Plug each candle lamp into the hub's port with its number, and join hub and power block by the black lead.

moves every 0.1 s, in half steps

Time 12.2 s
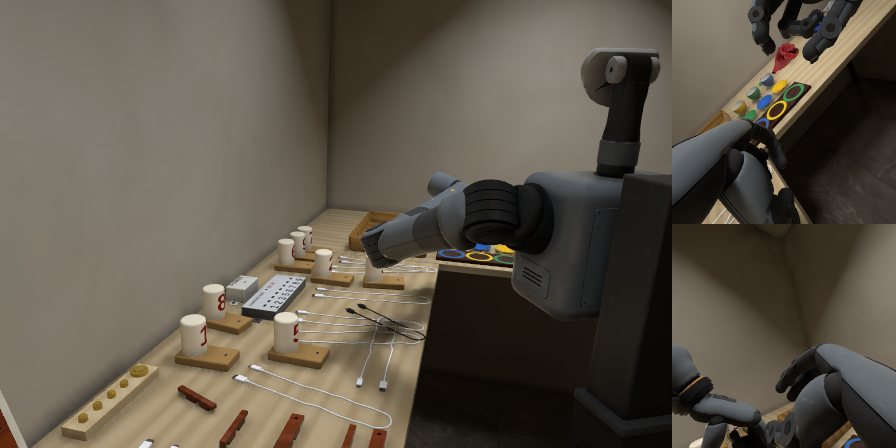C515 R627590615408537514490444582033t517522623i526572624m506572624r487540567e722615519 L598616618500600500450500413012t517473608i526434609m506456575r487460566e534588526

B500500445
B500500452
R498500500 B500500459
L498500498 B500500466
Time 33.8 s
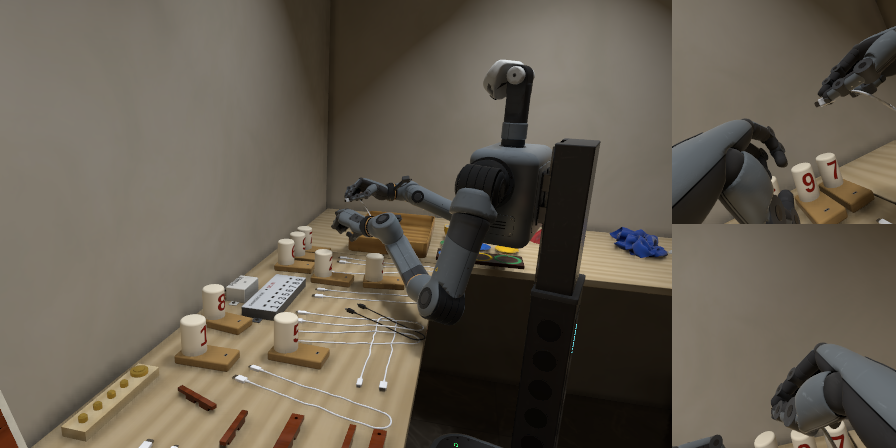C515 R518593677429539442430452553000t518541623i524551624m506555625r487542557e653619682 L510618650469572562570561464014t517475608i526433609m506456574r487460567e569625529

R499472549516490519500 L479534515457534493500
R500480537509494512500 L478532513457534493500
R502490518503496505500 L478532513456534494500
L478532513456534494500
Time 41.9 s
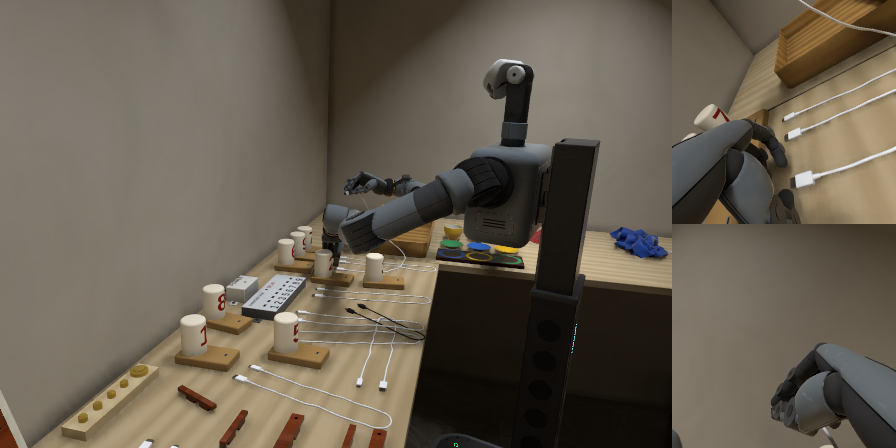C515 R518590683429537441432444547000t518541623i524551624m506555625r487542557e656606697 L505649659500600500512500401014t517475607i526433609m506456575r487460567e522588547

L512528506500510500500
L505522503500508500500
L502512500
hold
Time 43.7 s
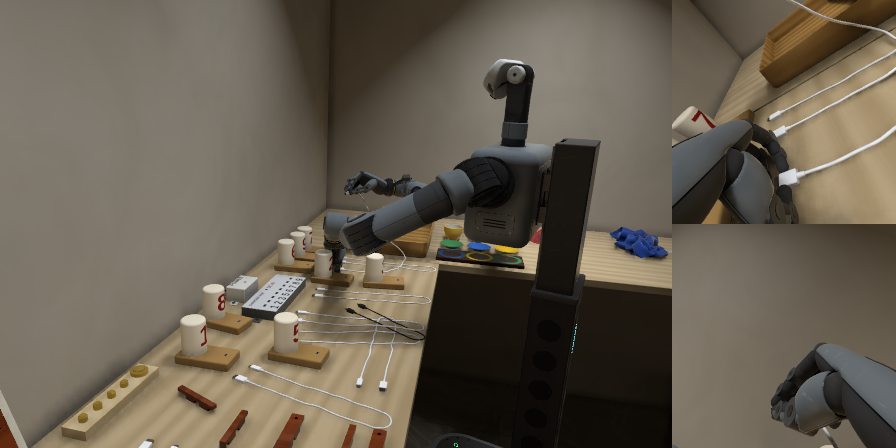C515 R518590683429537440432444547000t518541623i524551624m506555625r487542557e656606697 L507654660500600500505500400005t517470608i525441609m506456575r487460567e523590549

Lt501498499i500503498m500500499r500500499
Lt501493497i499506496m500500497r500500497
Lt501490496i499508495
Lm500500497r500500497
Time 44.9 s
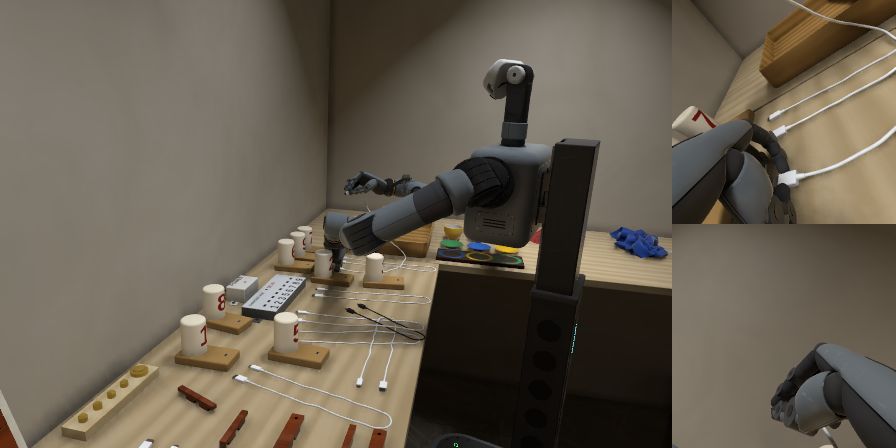C515 R518590683429537440432444547000t518541623i524551624m506555625r487542557e656606697 L507654660500600500506500400002t516468606i525442609m506456565r487459558e523590549

L500454500t503491497m500499498r500499499
L500438500
L500420500
L498406500i499510494r500499499
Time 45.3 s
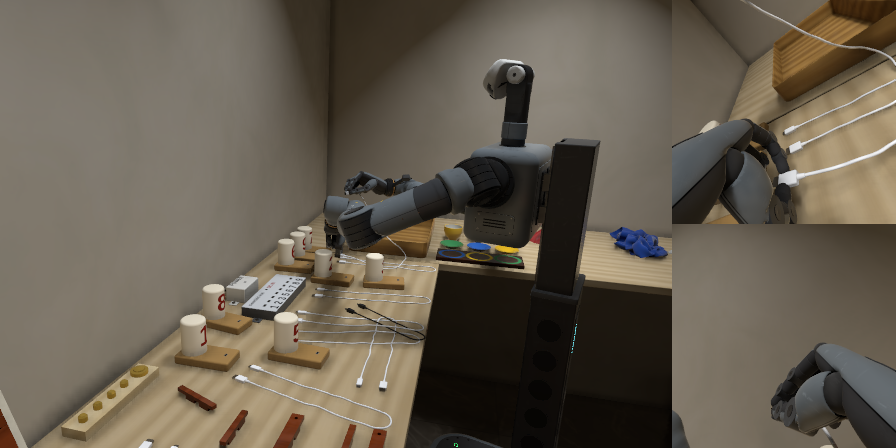C515 R518590683429537440432444547000t518541623i524551624m506555625r487542557e656606697 L507639660500600500506500400003t517468607i525442609m506455563r487458557e521585547

L498402498
L500406500
L500418500
L500434500
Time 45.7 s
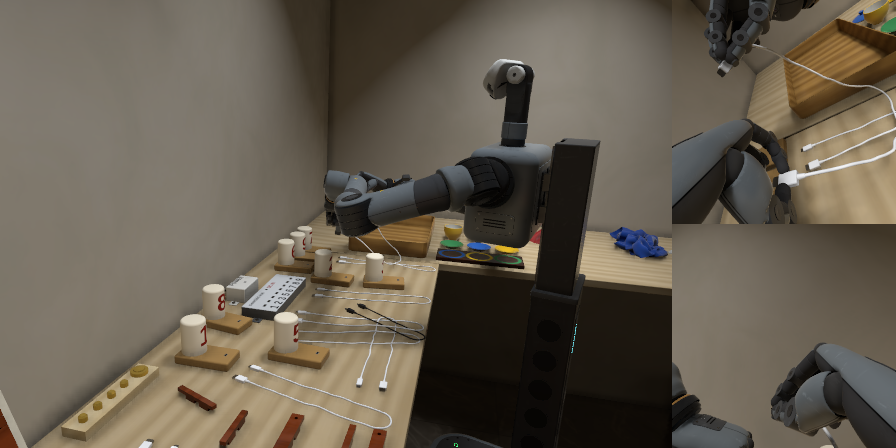C515 R518590683429537440432444547000t518541623i524551624m506555625r487542557e656606697 L507620660500600500506500400003t517468607i525442609m506455563r486457556e518577546

L500460500
hold
hold
hold
hold
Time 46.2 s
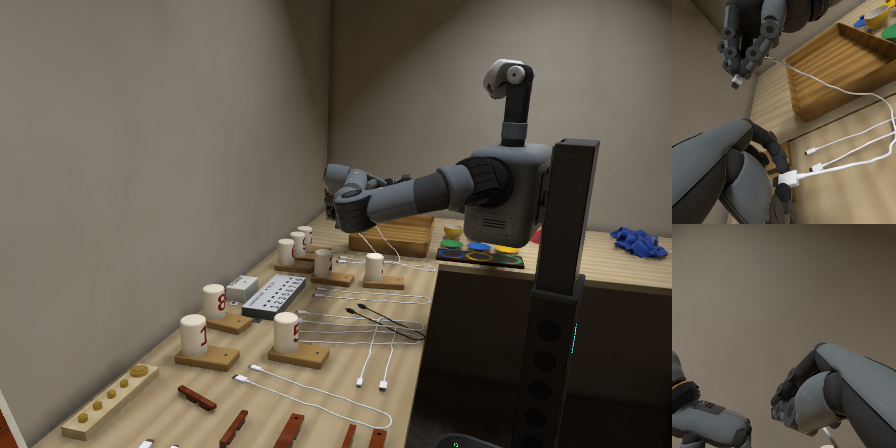C515 R518590683429537440432444547000t518541623i524551624m506555625r487542557e656606697 L507617660500600500506500400003t517468607i525442609m506455563r486457556e517575546

B499500503
B497500513
B495500529
R499498496 L499498496 B492500545
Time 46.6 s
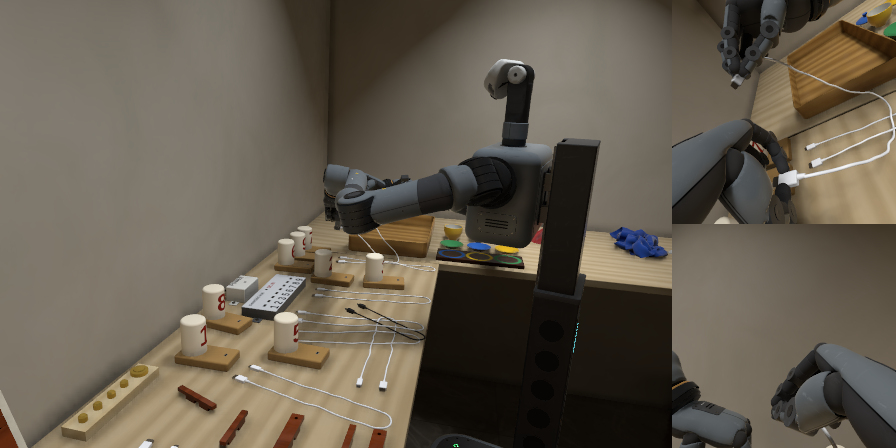C515 R516590678431537438430444544000t518541623i524551624m506555625r487542557e653606697 L505617655500600500509500400003t517468607i525442609m506455563r486457556e519575542

L498498492 B489499557
R499498494 B487499566
R501498496 B486499571
R502500498 L502498500 B485499573
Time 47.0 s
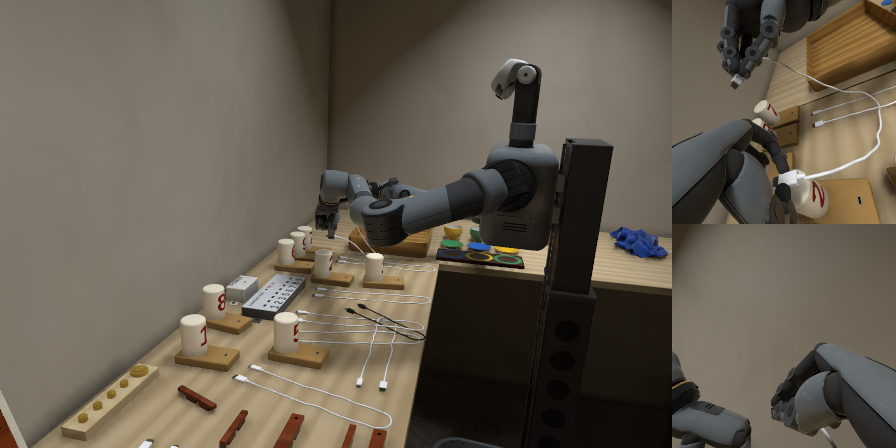C515 R505590651444537426423444530000t518541623i524551624m506555625r487542557e636606696 L499617627500600500528500404003t517468607i525442609m506455563r486457556e535575518

B486499573
B486499570
B488499563
B489499553
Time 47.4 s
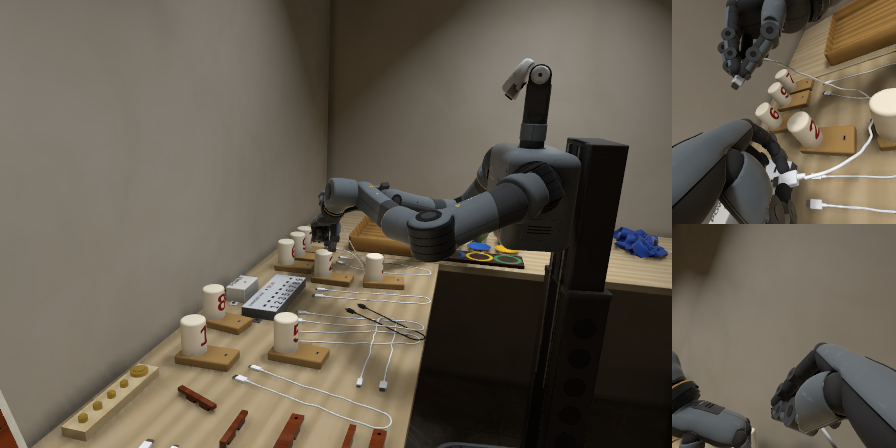C515 R500590621460537416419444514000t518541623i524551624m506555625r487542557e619607692 L499617595500600500547500412003t517468607i525442609m506455563r486457556e557575497

L500500502 B492499541
R501500504 B494500527
R499500506 L499500504 B498500511
L499502506
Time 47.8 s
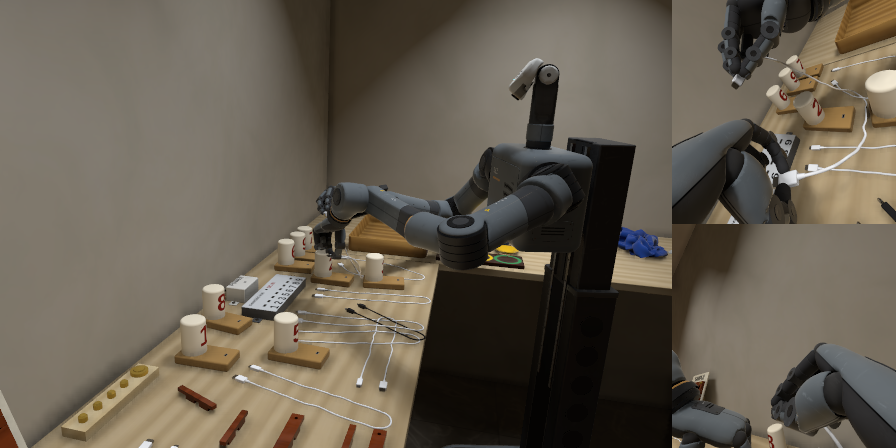C515 R500590608468537413418444506000t518541623i524551624m506555625r487542557e612606689 L502617582500600501555501416003t517468607i525442609m506455563r486457556e567575489

hold
hold
R502498500
L502498498
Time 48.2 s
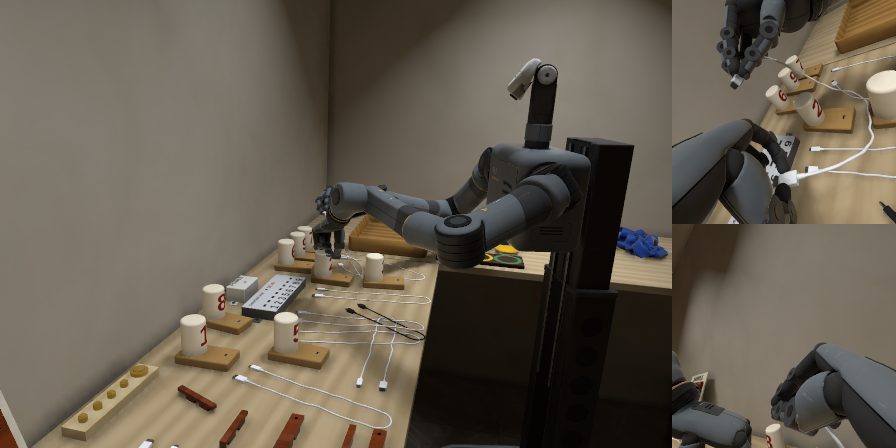C515 R500590609468537413418444507000t518541623i524551624m506555625r487542557e612606690 L501617583500600500555500416003t517468607i525442609m506455563r486457556e567575490

hold
hold
hold
hold
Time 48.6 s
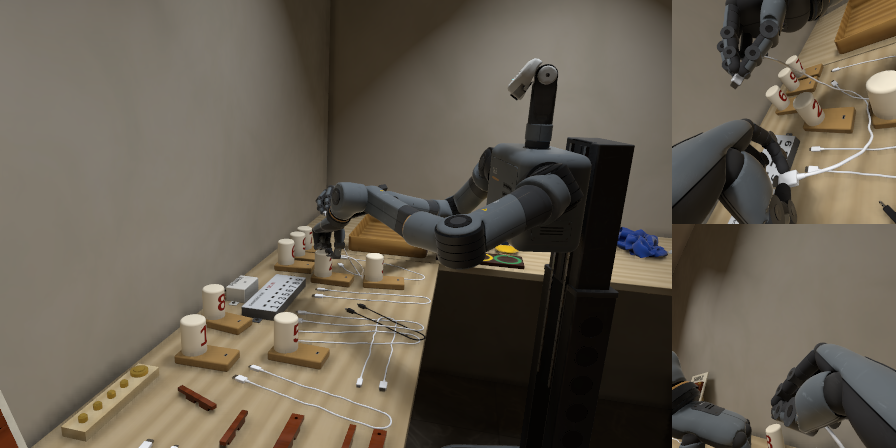C515 R500590609468537413418444507000t518541623i524551624m506555625r487542557e612606690 L501617583500600500555500416003t517468607i525442609m506455563r486457556e567575490

R497510523508500498500 L506496490507494503500
R492520549520498496500 L512492481515488505500i499510493
R490528566529498493500 L515492476522484507500
R488530574537498492500 L515492476525482509500
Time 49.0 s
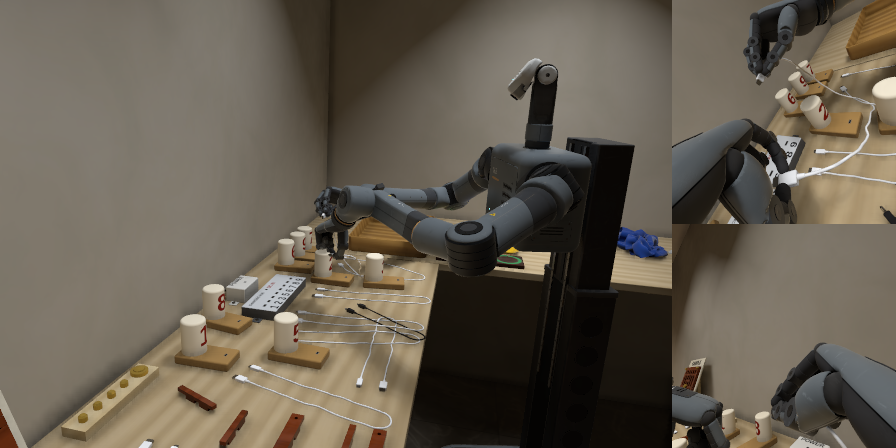C515 R498595617470548418416446499000t518541623i524551624m506555625r487542557e611592700 L503616580496599510561510421003t517468607i525442609m506455563r486457556e572577483

R487532579547498490500 L515492474527480510500
R484532584553498488500e483346533 L515492474529478510500
R484532584556498485500e484392512 L515494474533476511500
R486532577556498485500 L515494476534474513500
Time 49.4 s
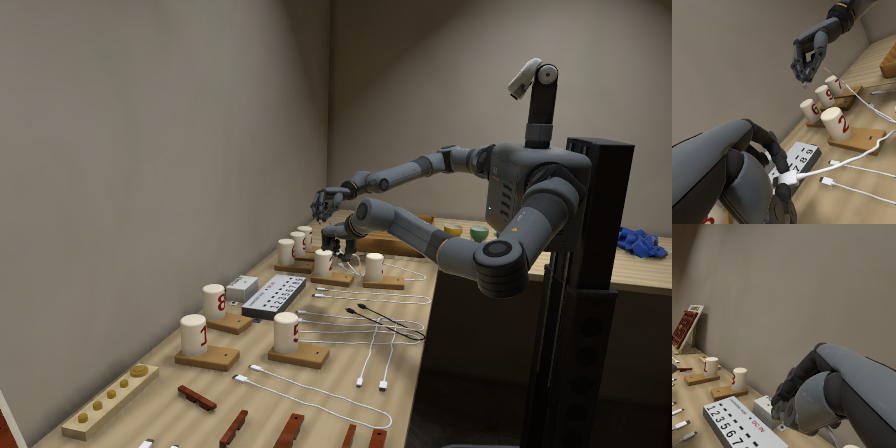C515 R496602633476574437413455481000t518541623i524551624m506555625r487542557e607561708 L505614576487596527570528434003t517468607i525442609m506455563r486457556e585585475

R488534576556498485500 L516494480534474513500
R488534574556498485500 L516494482534474513500
R487534571556498485500 L514496480533474511500t503492498
R485536569557496487500 L513496477533474511500
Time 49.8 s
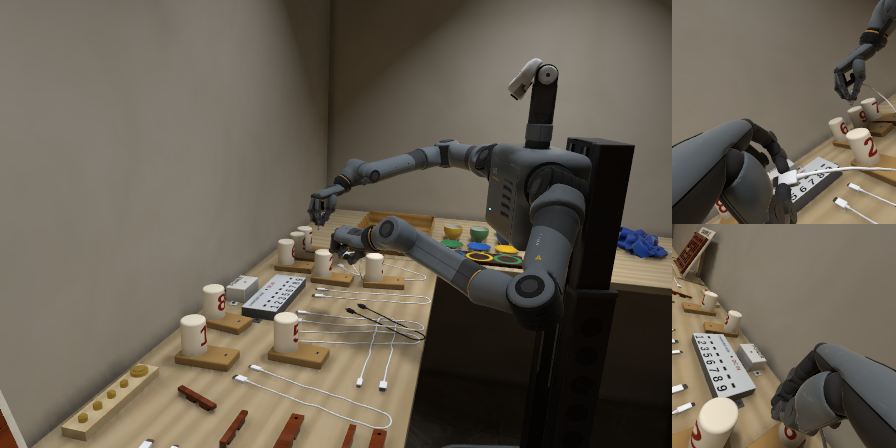C515 R493612652488597477409480463000t518541623i524551624m506555625r487542557e604558707 L509612572469583547577551461003t517468607i525442609m506455563r486457556e603601475

R485540571557496487500 L513496475534474513500
R486544573553498488500 L513496477534474513500
R487546572547498490500 L514496479534476513500
R490552568541498489500 L514496479531476511500
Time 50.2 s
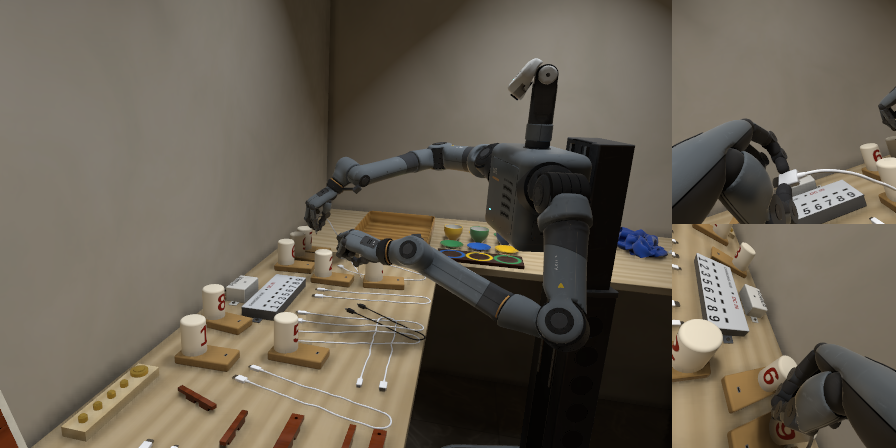C515 R491621670496599516410504457000t518541623i524551624m506555625r487542557e597561704 L511610567453566559576564490004t518469607i525442609m506455563r486457556e624618487

R492560549531498493500 L514496479527478510500
R494564530520500496500 L514494480525480509500
R497558513510500498500e490520492 L512494481522482507500
R498546502 L512496481518486508500
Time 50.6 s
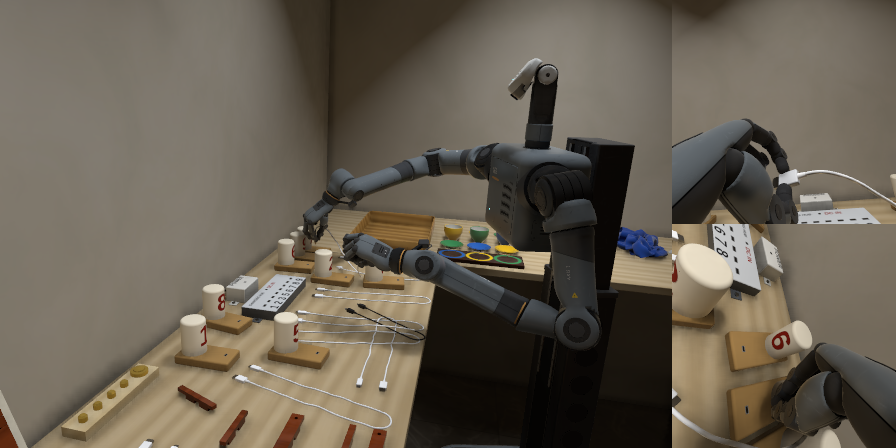C515 R489634678501595531410515458000t518541623i524551624m506555625r487542557e594566702 L514609563440551562572569513004t518469607i525442609m506455563r486457556e640626505

R500526500 L507498486512492506500
hold
hold
hold
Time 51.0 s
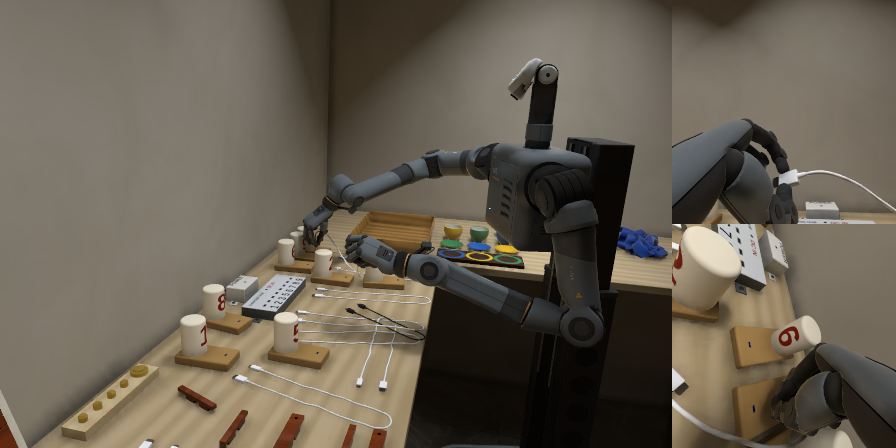C515 R489637678500595532411514458000t518541623i524551624m506555625r487542557e593567702 L515609561436546562569570519004t518469607i525442609m506455563r486457556e644627510

hold
hold
L500498502
hold
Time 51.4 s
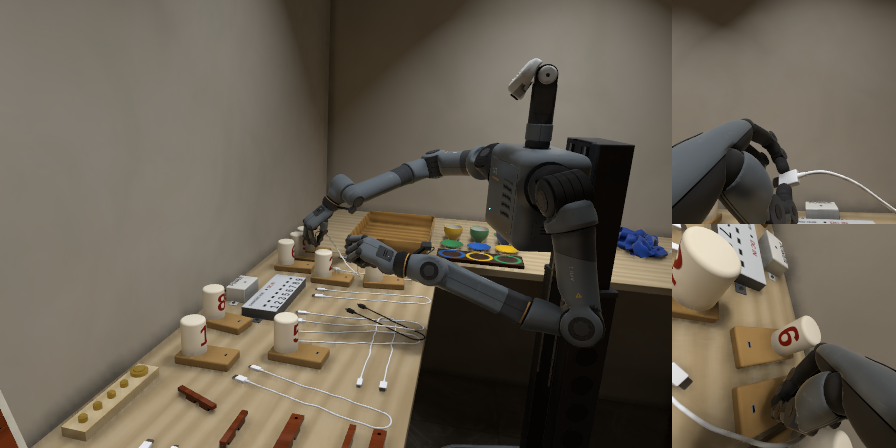C515 R489637678500595532410514458000t518541623i524551624m506555625r487542557e593567702 L515608561436546562569570519004t518469607i525442609m506455563r486457556e643627510

hold
hold
hold
L502500500
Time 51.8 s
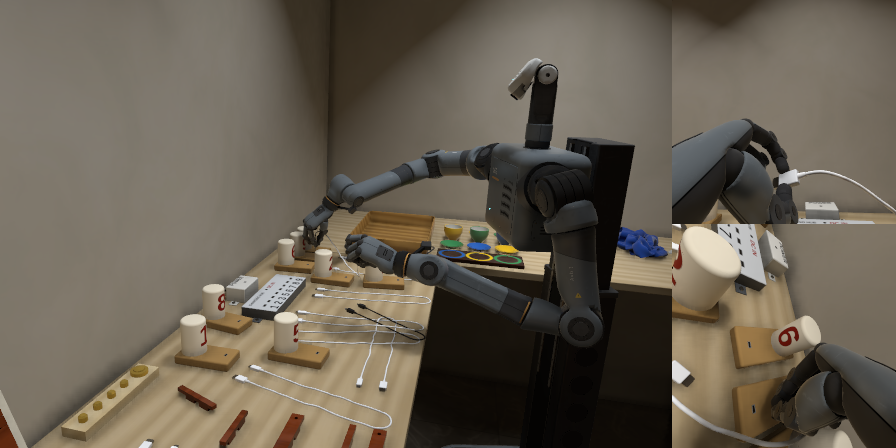C515 R489637678500595532410514458000t518541623i524551624m506555625r487542557e593567702 L515608561436546562569570519004t518469607i525442609m506455563r486457556e643627510

hold
hold
hold
hold
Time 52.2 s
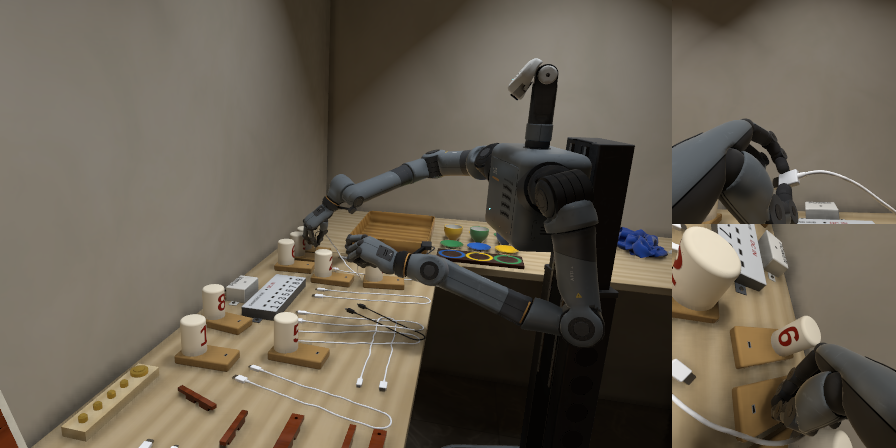C515 R489637678500595532410514458000t518541623i524551624m506555625r487542557e593567702 L515608561436546562569570519004t518469607i525442609m506455563r486457556e644627510

hold
hold
hold
R508504498498498500500
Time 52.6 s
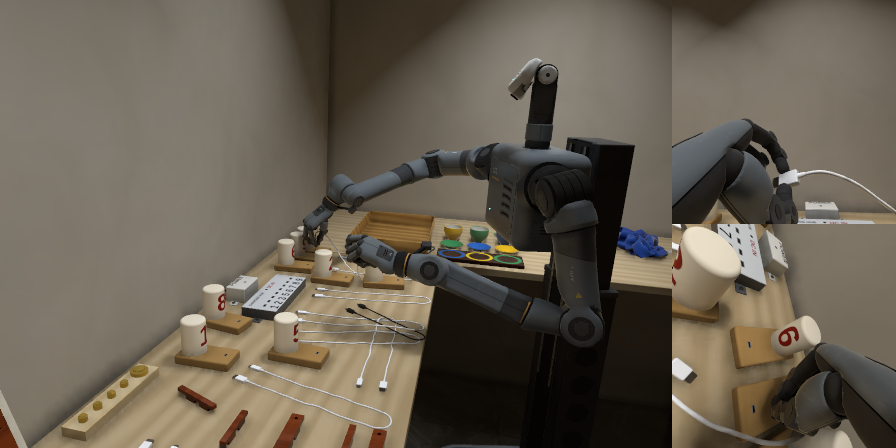C515 R489637678500595532410514458000t518541623i524551624m506555625r487542557e593567702 L515608561436546562569570519004t518469607i525442609m506455563r486457556e644627510

R513510495497498503500
R515512493497498503500
R513512493
R507512496498498500500
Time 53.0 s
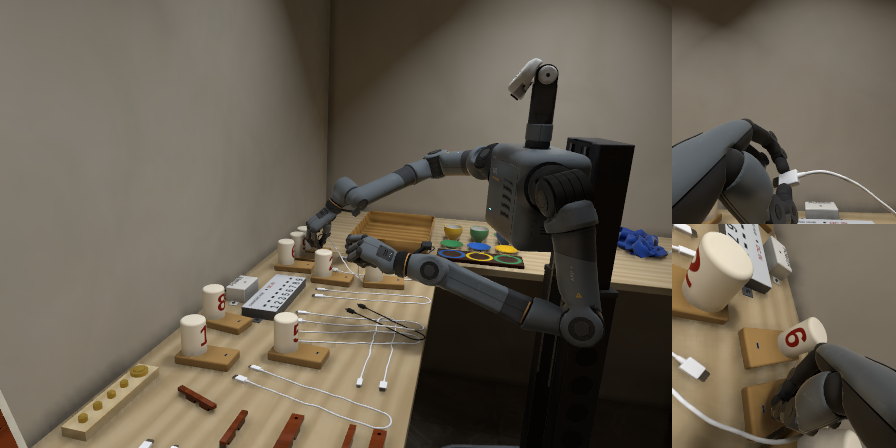C515 R492640677499596530411512456000t518541623i524551624m506555625r487542557e596567703 L515608561436546562569570519004t518469607i525442609m506455563r486457556e644627510

R504512499
R500512500
R500512500
R502512502
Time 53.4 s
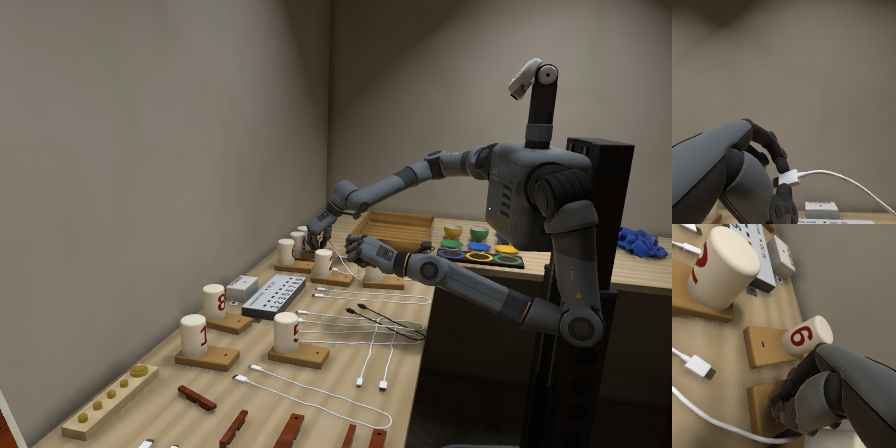C515 R492642677498596529411512456000t518541623i524551624m506555625r487542557e596568703 L515608561436546562569570519004t518469607i525442609m506455563r486457556e644627510

R502512502
hold
hold
hold
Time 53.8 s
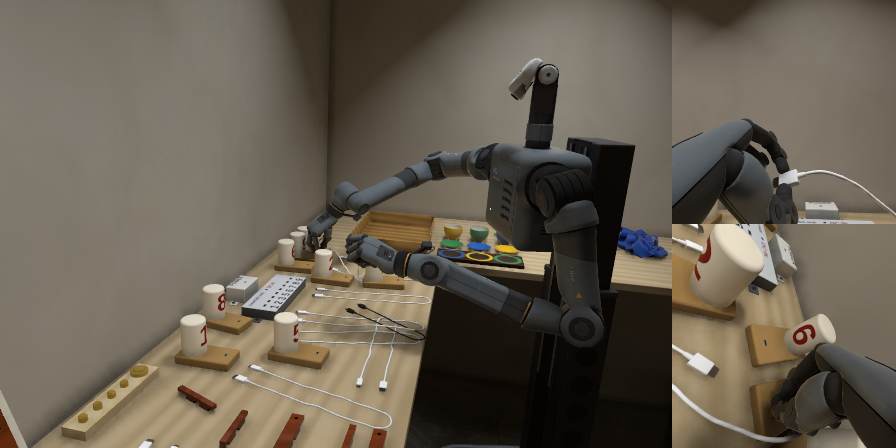C515 R493643677498596529411512456000t518541623i524551624m506555625r487542557e596569703 L515608561436546562569570519004t518469607i525442609m506455563r486457556e644627510

R500502500
R500500500 Lt501491497
hold
hold
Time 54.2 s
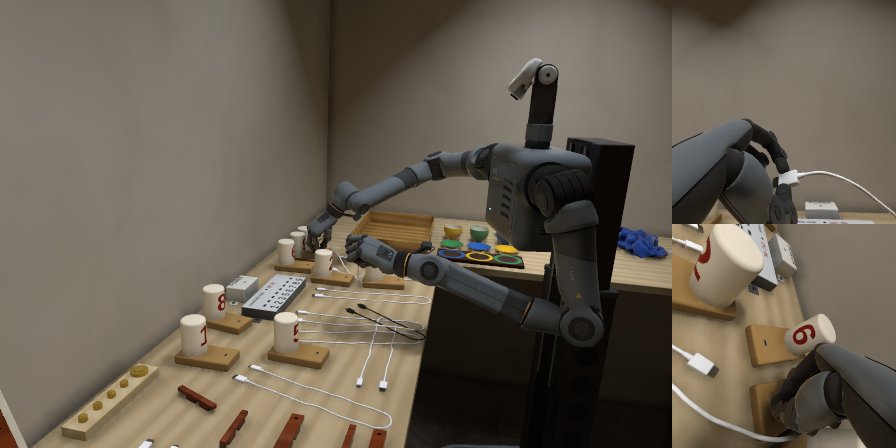C515 R493643677498596529411512456000t518541623i524551624m506555625r487542557e596569703 L515608561436546562569570519003t517469607i525442609m506455563r486457556e644627510

hold
R500494500
R500490500
R497486497
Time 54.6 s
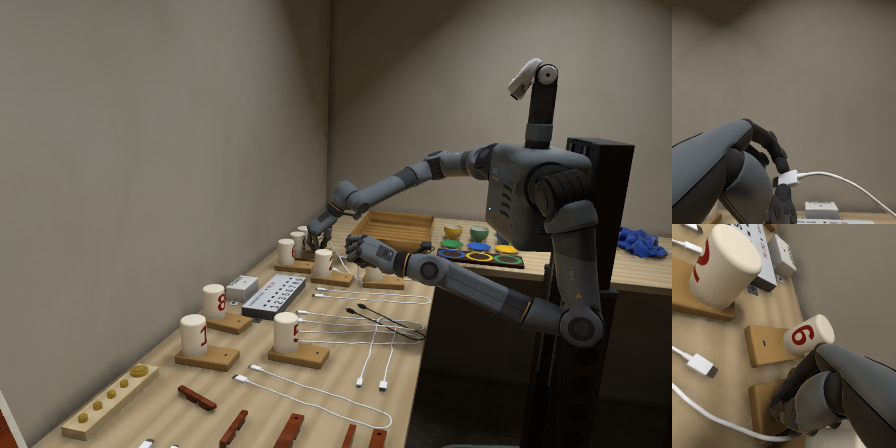C515 R493642677498596529411512456000t518541623i524551624m506555625r487542557e596568703 L515608561436546562569569519003t516468607i525442609m506455563r486457556e644627510

R497488495
R497492495 L500500500
hold
hold
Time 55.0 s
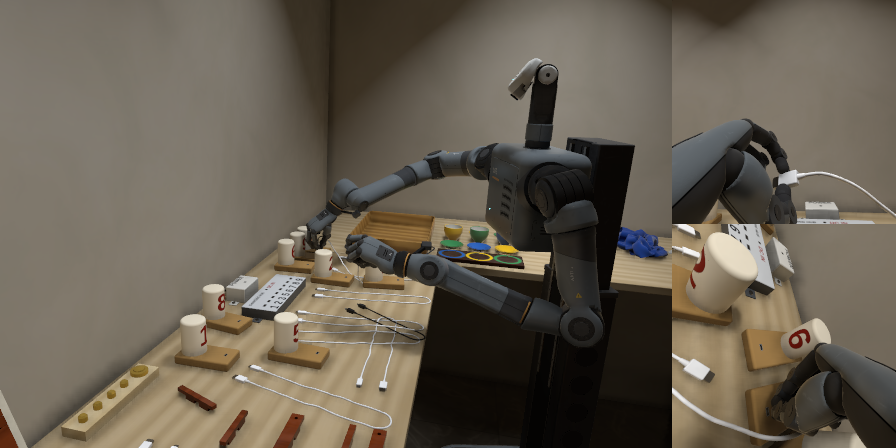C515 R492641676498596529411512456000t518541623i524551624m506555625r487542557e596568703 L515608561436546562569570519003t516468607i525442609m506455563r486457556e644627510

hold
R500504502
R500510502498498500500
R500510500
R500506500
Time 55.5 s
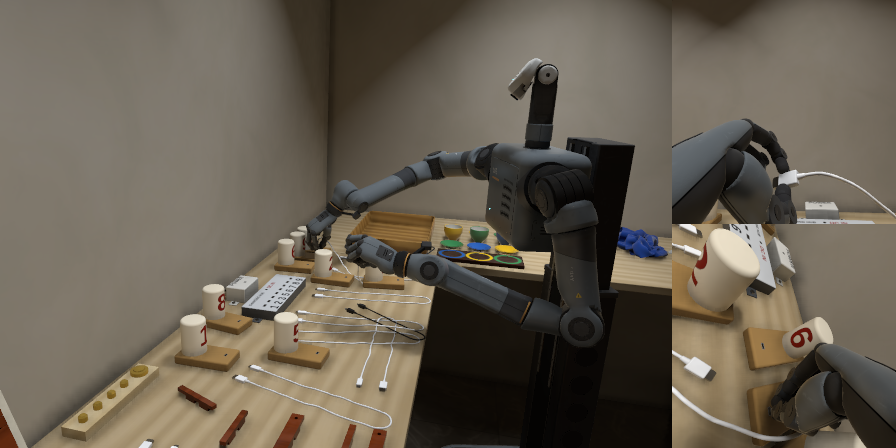C515 R492642676498596528412511455000t518541623i524551624m506555625r487542557e596569703 L515608561436546562569570519003t516468607i525442609m506455563r486457556e644627510

R500506500
R502510500
R502512502
R502512502
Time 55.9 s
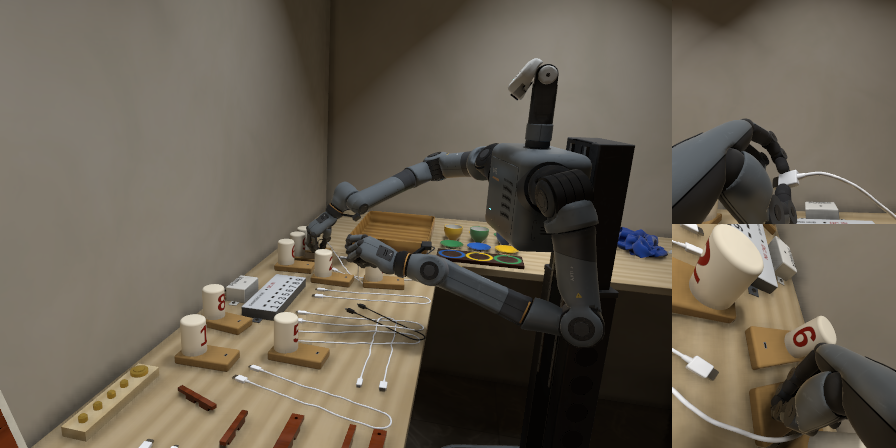C515 R492643676498596528412511455000t518541623i524551624m506555625r487542557e596569703 L515608561436546562569570519003t516468607i525442609m506455563r486457556e644627510

R502512502
hold
hold
hold
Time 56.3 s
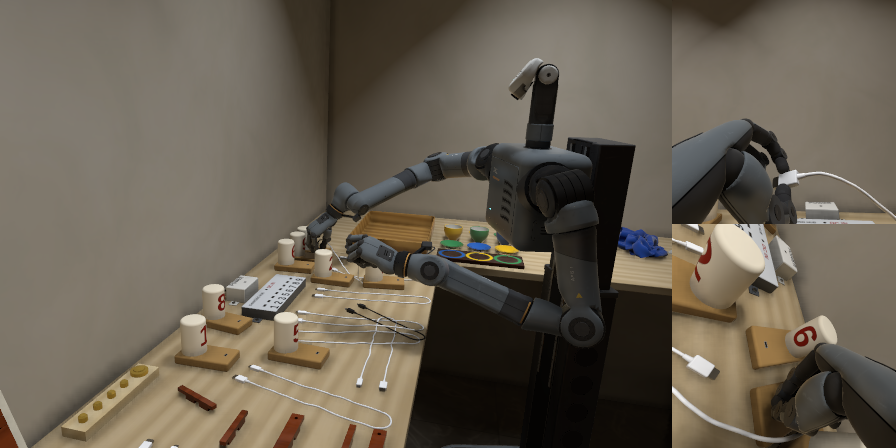C515 R492644676497596528412511455000t518541623i524551624m506555625r487542557e596570702 L515608561436546562569570519003t516468607i525442609m506455563r486457556e644627510

R503516503t504533482i499483492m500482490r500501499
R503522503t504534481m500481489
R505526505i499483491
R505528505
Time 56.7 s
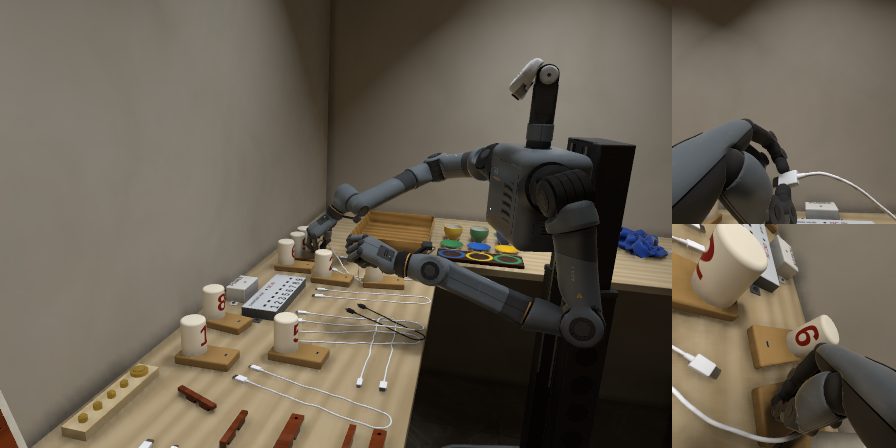C515 R492645676497596528412510455000t518542623i524550624m506555625r486543556e596570702 L515608561436546562569570519003t516468607i525442609m506455563r486457556e644627510

R505526505500500498500
R505524505
hold
hold
R502510502
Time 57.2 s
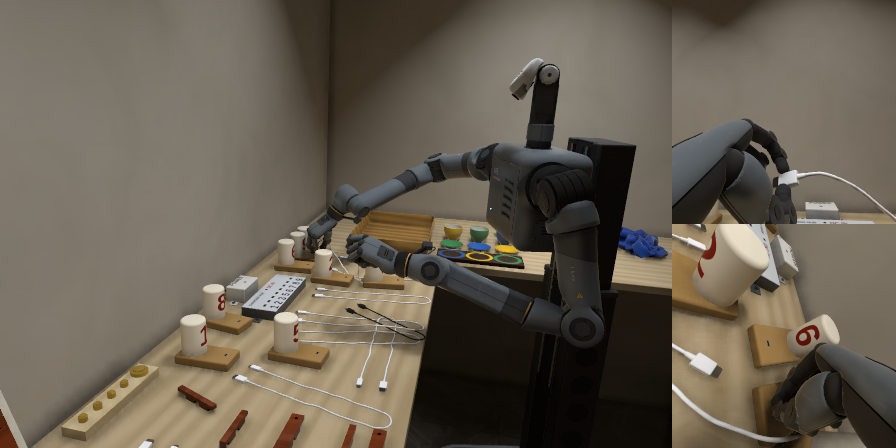C515 R492645676496596528412510454000t517542623i524551624m506555625r486543556e596571702 L515608561436546562569570519003t516468607i525442609m506455563r486457556e644627510

R500500500t503526487i499487494m500485492
R498498500t501509497i500495498m500494498
Rt500499500i500501500m500500499
Rt500499500i500501500m500501500
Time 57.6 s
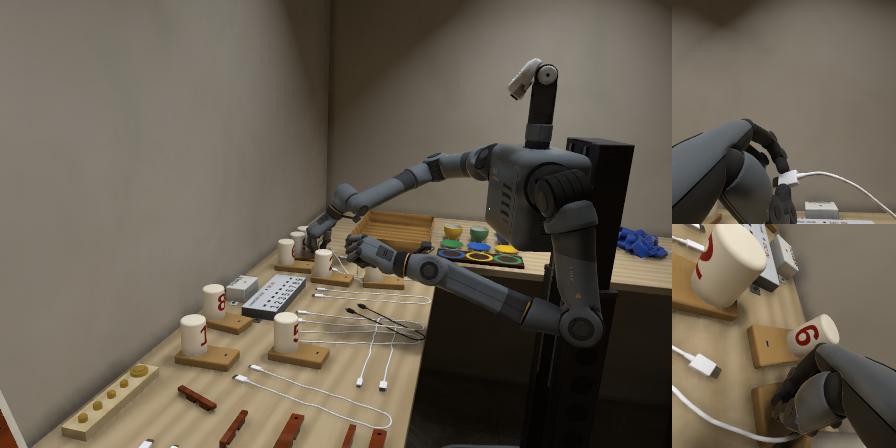C515 R492645676497596528412511455000t518541623i524552624m506556626r486543556e596570702 L515608561436546562569570519003t516468607i525442609m506455563r486457556e644627510

Rt499499500i500501500m500501500
R500500500t499498500i500502500m500502500
Rt499495500i501506500m500505500r500499502
Rt499489499i501511500m500510498r500499505
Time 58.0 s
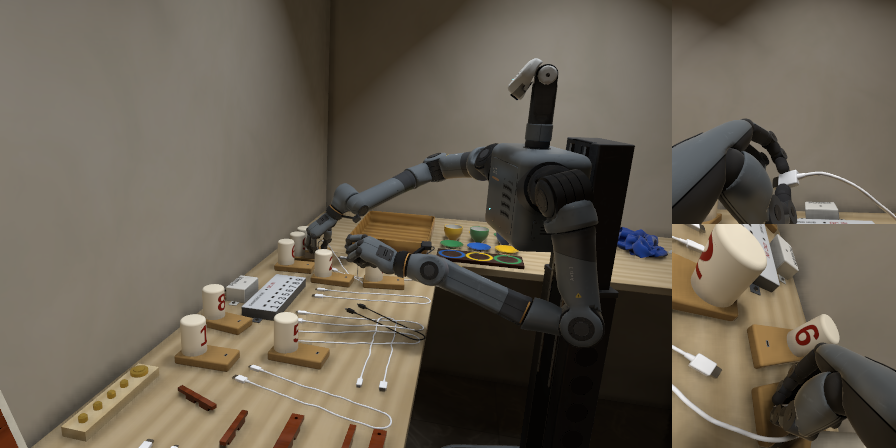C515 R492645676498596528412511455005t517536624i524556624m506560625r486542557e596570702 L515608561436546562569570519003t516468607i525442609m506455563r486457556e644627510

Rt499490500m500508499r500499505
Rt500494500m500503500r500499505
R500498500r500499505
R500486500i500501500m500498500r500499505
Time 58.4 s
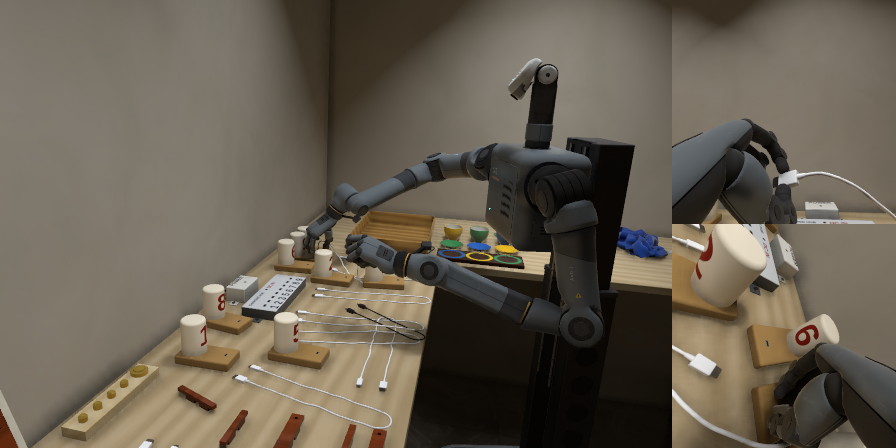C515 R492644676498596528412511455019t517529623i525564625m506566625r487541564e596570702 L515608561436546562569570519003t516468607i525442609m506455563r486457556e644627510

R500468500t500497500i500503500m500502500
R502444500i500503500 Li499511492
R502432500t500496500
R502454500
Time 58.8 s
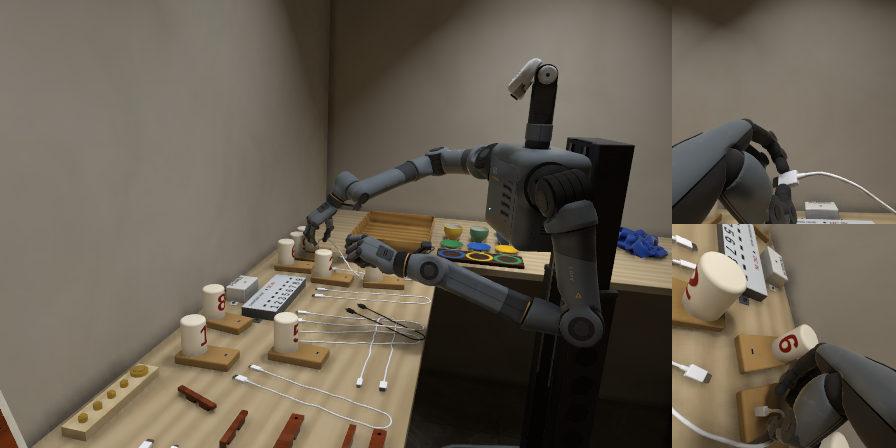C515 R492633676497596528412511454025t517526623i525567625m506568625r487541566e597565704 L515608561436546562569570519003t516469607i525442609m506455563r486457556e644627510

R500484498
Rt500501500
hold
hold
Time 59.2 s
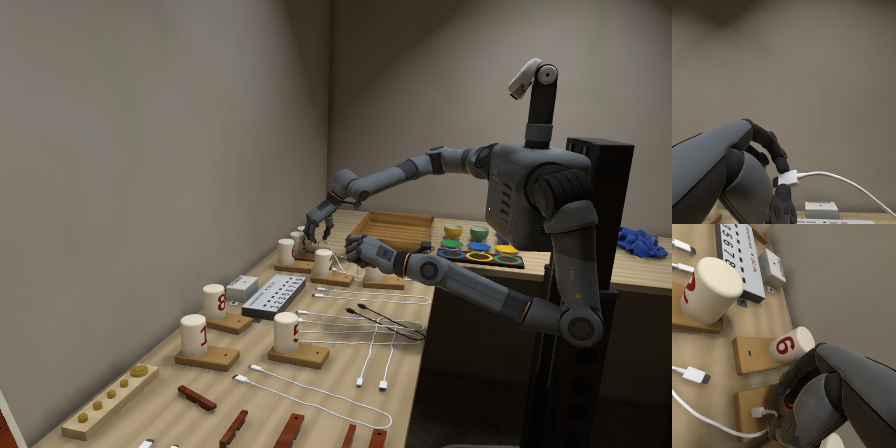C515 R492632676498596528412511454025t517526623i525567625m506568625r487541566e597564704 L515608561436546562569569519003t516469607i525442609m506455563r486457556e644627510

hold
hold
hold
Le498500492
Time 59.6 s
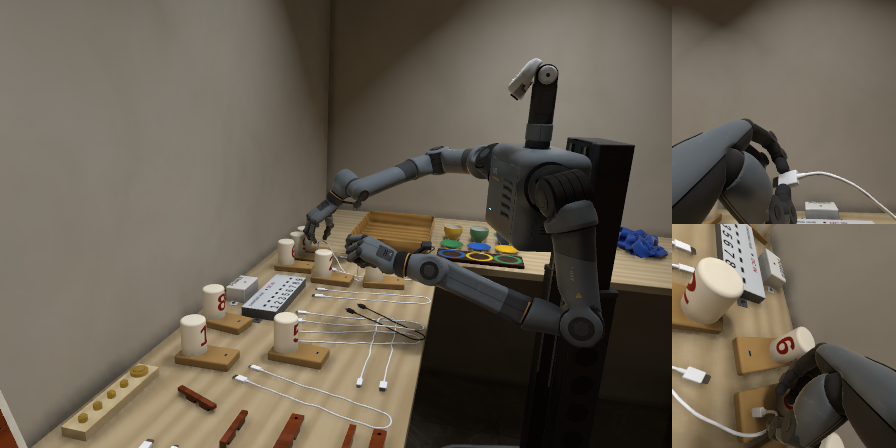C515 R492632676497596528412511455024t517526623i525567625m506568625r487541566e597564704 L515608561436546562569570519003t516469607i525442609m506455563r486457556e644627510

Le493496479
Le489494470
Lt503492498e489492468
Le489492468
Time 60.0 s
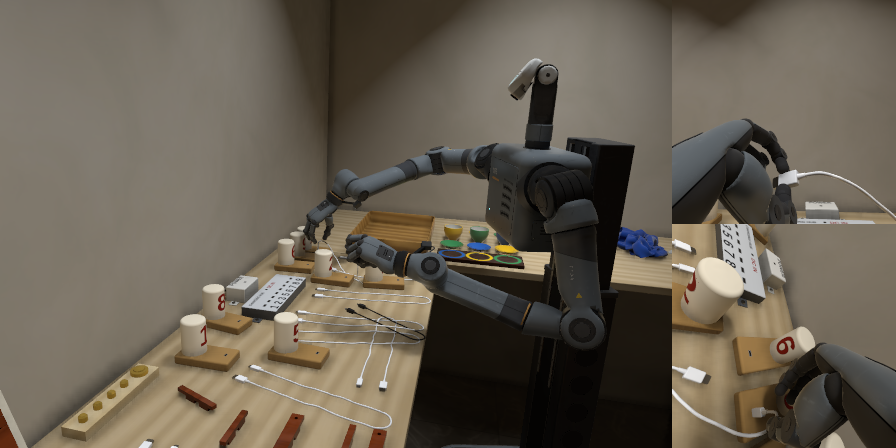C515 R492632676498596528412511455024t517526623i525567625m506568625r487541566e597564704 L515608561436546562569570519004t517469607i525443609m506455563r486457556e642626505

Le489490468
L500500502e487490470
Le487488468
Le486486466
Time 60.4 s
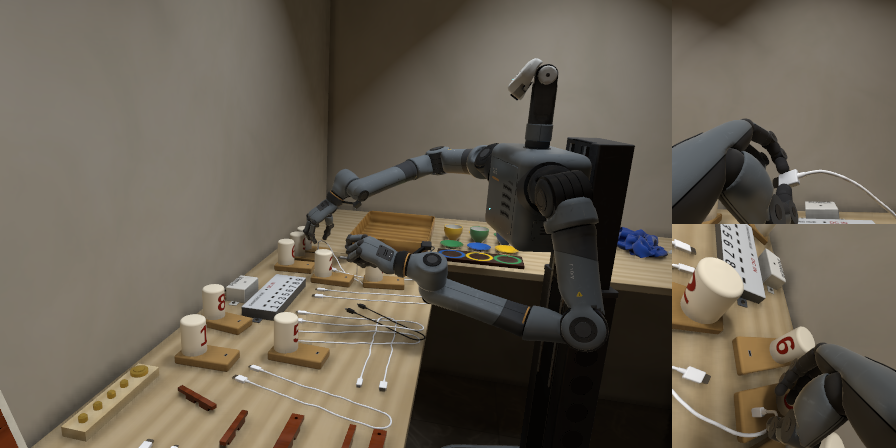C515 R492632676497596528412511455024t517526623i525567625m506568625r487541566e597564704 L515608561436546561569570519004t517469607i525443608m506455563r486457556e639624498

Le483484463
R500488500t500495500i500505500m500504500 L496500511500496498500
R500460500e503476503 L485500536500486498500e465508510
R500432500e505462505 L476500557502474500500e461528554
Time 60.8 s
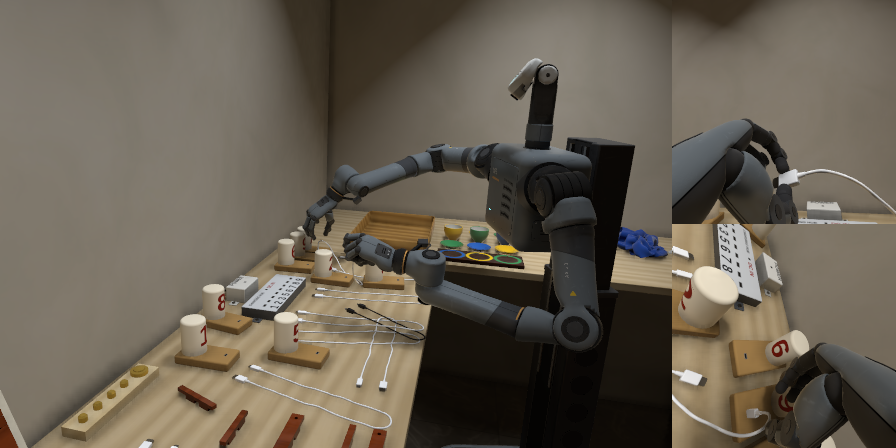C515 R492627676497596528412511455032t517522623i526571625m506571625r487541566e597562704 L512608566432547557568569524004t517469607i525443608m506455563r486457556e634622494

R502410500498500500500 L471500570502464500500
R506404488490502502500 L471498572500462500500
R511408465477502505500 L472498568498468500500e449518583
R515424439465502508500 L480500548500478500500e448504542
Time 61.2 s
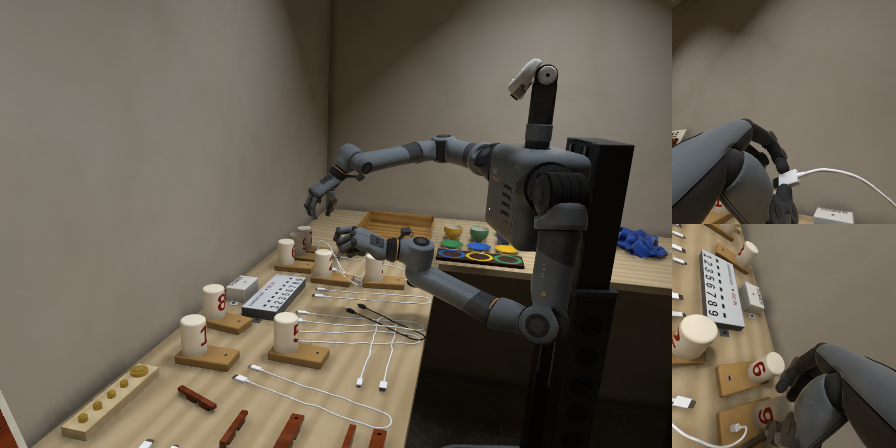C515 R493607671494598517411503455034t517521623i526572625m506572625r487541566e600554706 L506608580420546538559570540004t517469607i525443608m506455563r486457556e624629513

R520448416455502508500 L491500523e471500515
R525472402449504509500 L498500502500498498500e493500504
R527482400445504512500
R526488404443504513500
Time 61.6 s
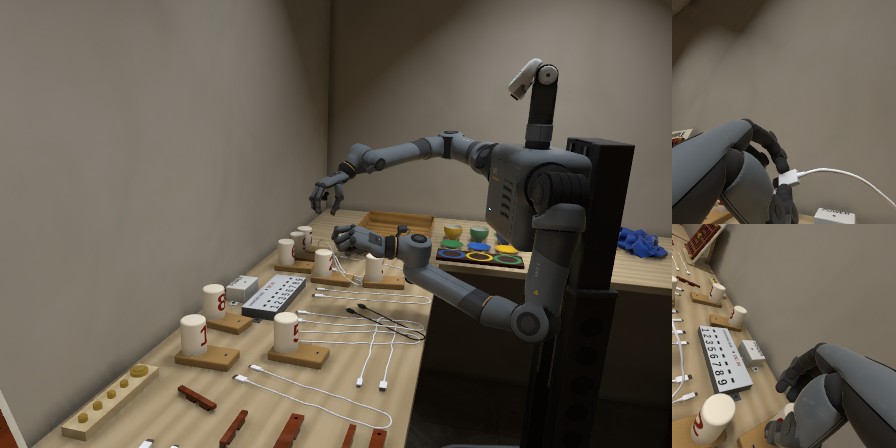C515 R499601649487597480410479461034t517521623i526572625m506572625r487541566e606550708 L505608581419547536559569542004t517469607i525443608m506455563r486457556e621629516

R525492408443504513500
R523494409441504511500
R525494402441502511500
R528496395443500513500
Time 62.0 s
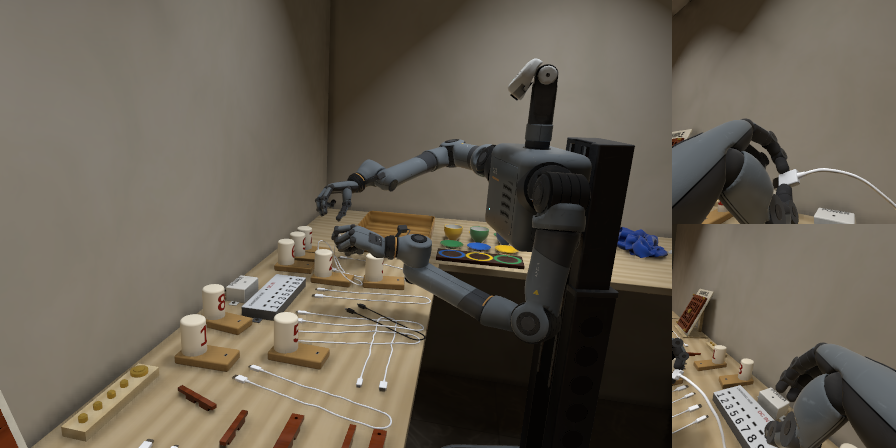C515 R503598627478579442412458477034t517521623i526572625m506572625r487541566e610558709 L505608581419547536559569542004t517469607i525443608m506455563r486457556e621629515

R530496395443502513500
R527498400443504513500
R525498402449506511500 L500500500
R519506403459504509500 L500500500
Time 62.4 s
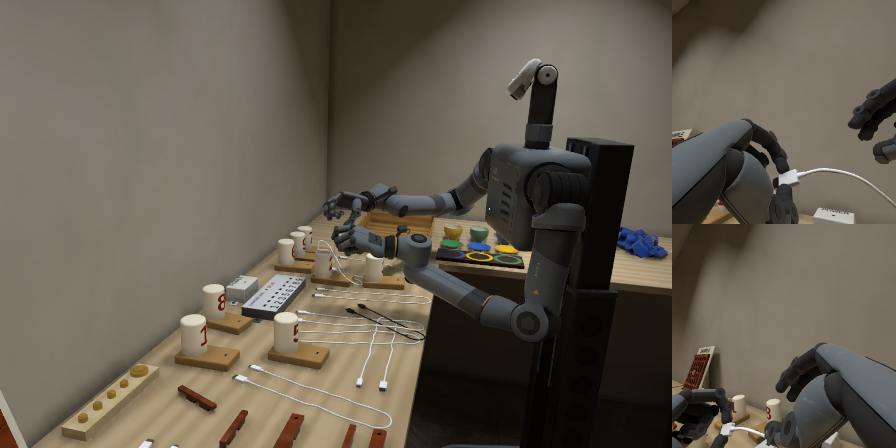C515 R508596607471552420416447496034t517521623i526572625m506572625r487541566e615599696 L505608581419547536559569542004t517469607i525443608m506455563r486457556e621629515

R513524409469504507500
R504540427479502505500
R497548449 L500500500
R494542473
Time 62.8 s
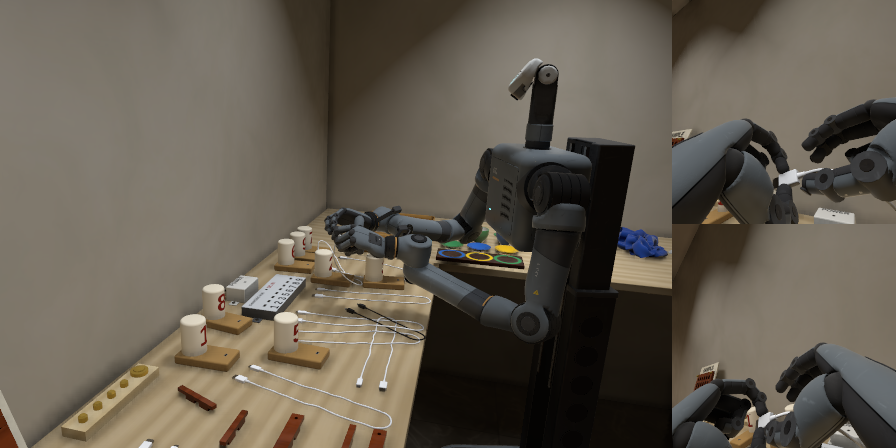C515 R509604591468537413418444507034t517521623i526572625m506572625r487541566e619619677 L505608581419547536559569542004t517469607i525443608m506455563r486457556e621629516

R495522489
R500506498
hold
hold
hold
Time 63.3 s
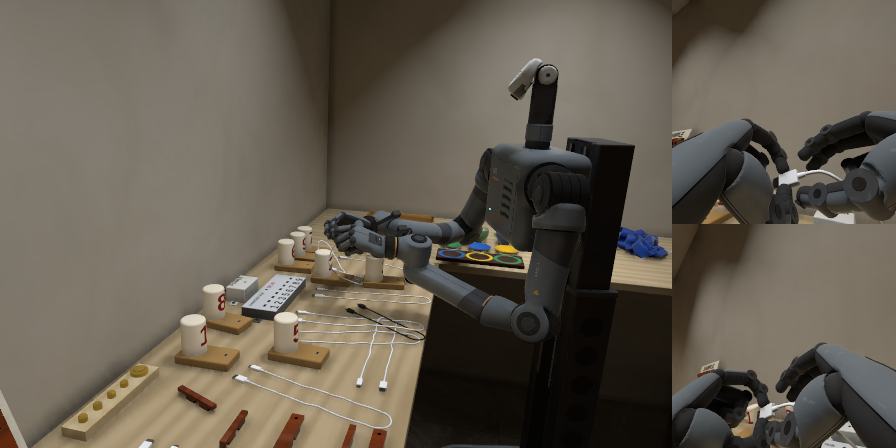C515 R509605590467537413418444507034t517521623i526572625m506572625r487541566e619619675 L505608581419547536559569542004t517469607i525443608m506455563r486457556e621629516

R499498496495504489500t500504500i500496500m500496500
R499496494492508475500t500507499m500496499
R500496492491512467500t500501500i500499500m500498500
R500496490489514461500t500504499i500498499m500497499
